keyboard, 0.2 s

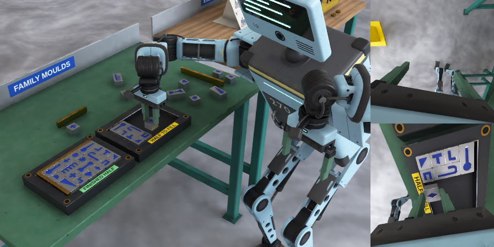R -121 902 1317, 0 100 0, -78 0 62, 35. L 296 722 866, 0 100 0, -60 0 80, 110. Base. Camera 997, 0 57 82, 100 0 0

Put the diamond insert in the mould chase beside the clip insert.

R> f3 x35
